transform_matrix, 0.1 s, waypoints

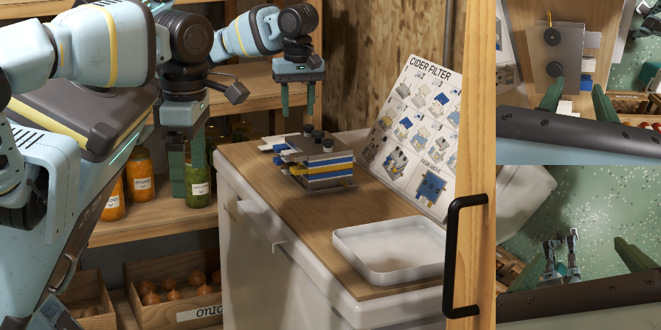R 355 -247 302, 0 0 -100, 0 -100 0, 110. L 435 454 189, -1 0 -100, -95 -32 1, 46. Base. Camera 648 -1357 748, -17 92 -35, 98 17 -3
right matrix: 1.000 0.000 0.001 0.355 0.000 -1.000 0.001 -0.247 0.001 -0.001 -1.000 0.302; gripper: 0.110
left matrix: 0.319 -0.948 -0.012 0.435 -0.948 -0.319 -0.003 0.454 -0.001 0.012 -1.000 0.189; gripper: 0.046
base: 0.000 0.000 0.000

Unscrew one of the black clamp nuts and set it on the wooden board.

right matrix: 1.000 0.000 0.000 0.354 0.000 -1.000 0.000 -0.247 0.000 0.000 -1.000 0.302
left matrix: 0.109 -0.994 -0.007 0.449 -0.994 -0.109 -0.002 0.520 0.002 0.007 -1.000 0.167
base: 0.000 0.000 0.001
